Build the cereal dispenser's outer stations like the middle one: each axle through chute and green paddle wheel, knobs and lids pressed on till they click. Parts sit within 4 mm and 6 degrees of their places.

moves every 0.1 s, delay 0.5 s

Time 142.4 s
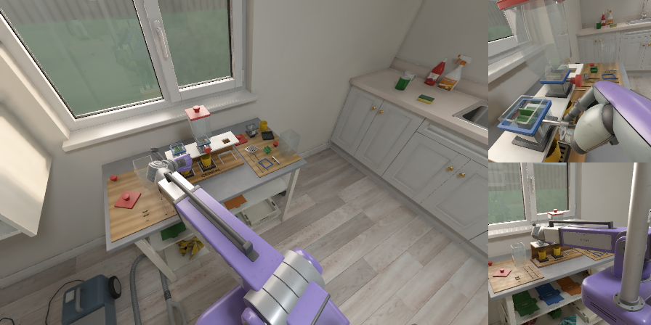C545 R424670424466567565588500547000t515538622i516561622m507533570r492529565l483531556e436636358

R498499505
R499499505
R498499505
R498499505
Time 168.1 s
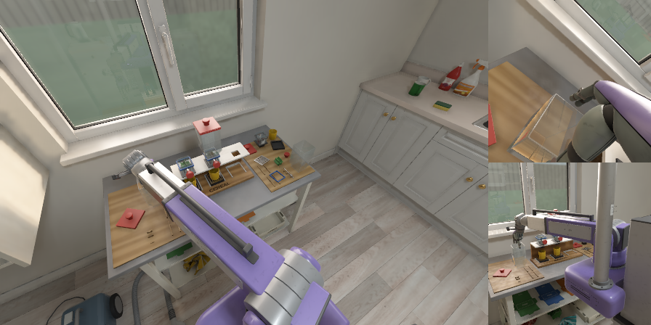C545 R387672395500600500453500588093t515490622i524604619m506605622r491531579l482532570e423621356

hold
Rt500502500i500498500m500497500
Rt500505500i500495501m500494500
Rt500505500i500496501m500494500
Rt500505500m500494500
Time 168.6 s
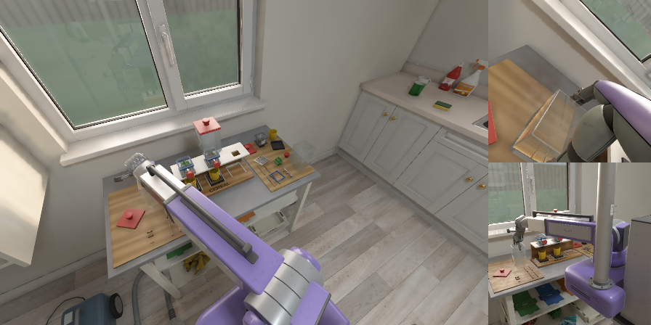C545 R387675395500600500453500588093t515490622i524604619m506605622r491531579l482532570e423624356

Rt500505500i500496502m500494501
Rt500505500m500494501
Rt500506501i500483503m500496501r500500499
Rt501522501i499476503m500489500r500499496l501500497
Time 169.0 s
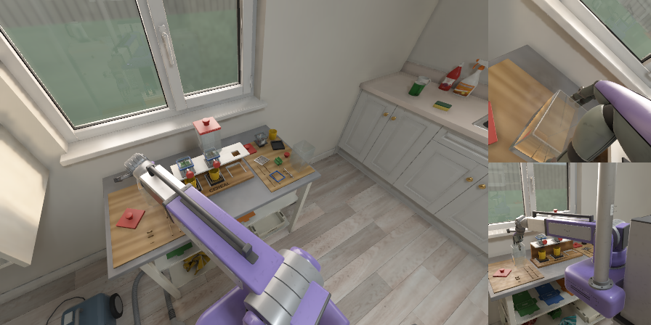C545 R387675395500600500453500588092t515494622i524601620m506601622r491531579l482532570e423624356

Rt502538498i499471502m500482499l501499496
Rt502545495i498472500m500482498r500499496l502499496
Ri498474501r500499496l502499496
Rt503544496m500484499r500499496l502500496
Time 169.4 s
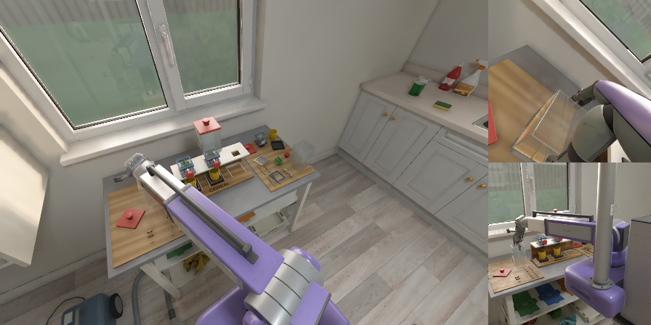C545 R387675395500600500453500588086t515497622i524599621m506596623r491531579l482532570e423624356

Rt504543496r500499496l501499496
Rr500499496l501499496
R501500500t505543496r500499496l500499496
hold
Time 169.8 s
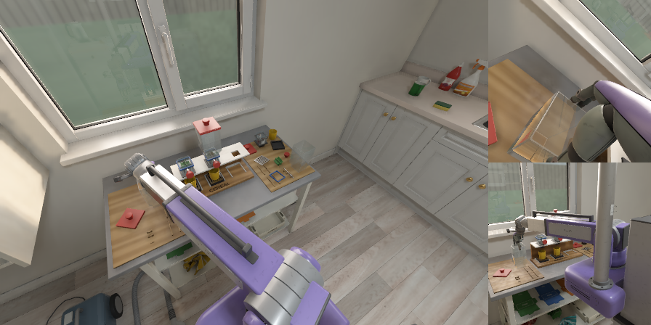C545 R387675395499600500453500588083t514495622i524593622m506593623r491531575l483531566e423624356

R501493500t505543495r500499496
R501481500r500499496l500501499
R503465503501500501500
R508452508503500503500r500500496l500501499
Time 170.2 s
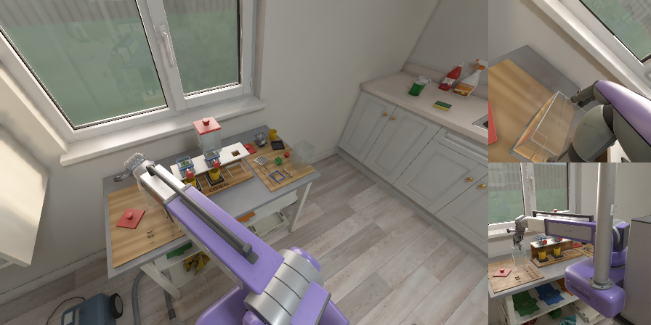C545 R387675395500600500453500588083t514496622i524594622m506593623r492529571l484530561e423623356

R513446512505500504500
R518444514506500505500
R522444514505500504500
R525444513505501504500
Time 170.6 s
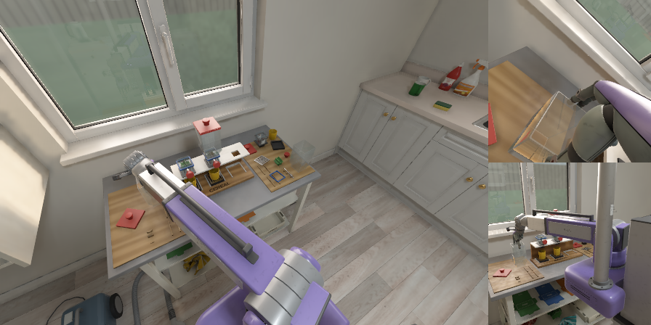C545 R391671395500600500453500588083t516496622i524594622m506593623r492528567l483530558e427622356

R527445513505501503500
R528447513504501502500
R531449514503502501500
R533450514502502500500
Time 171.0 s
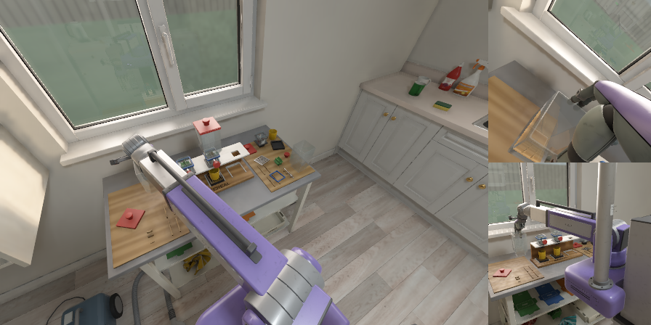C545 R396651400494600506453492588083t516496623i524594622m506593623r492528565l483531557e433608357

R537453515500502498500
R540456517498501495500
R539470517493500492500
R534490516488499488500
